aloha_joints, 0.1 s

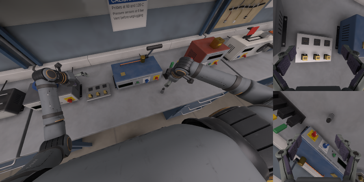R joints -13 76 133 48 -81 2, 430 -359 201, 36 -19 -91, -58 72 -38, 84. L joints 23 16 95 34 -87 -163, 623 227 187, 48 -31 -82, 10 -91 40, 106. Torso joints 878. Camera 120 -22 697, 50 -16 -85, -30 -95 0
[0.409, 0.273, 1.653, 0.586, -1.518, -2.840, 1.00, -0.231, 1.325, 2.313, 0.836, -1.412, 0.037, 0.79, 0.878]

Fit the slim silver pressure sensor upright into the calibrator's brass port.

[0.409, 0.273, 1.653, 0.586, -1.517, -2.840, 1.00, -0.328, 1.245, 2.331, 0.689, -1.362, 0.259, 0.79, 0.878]
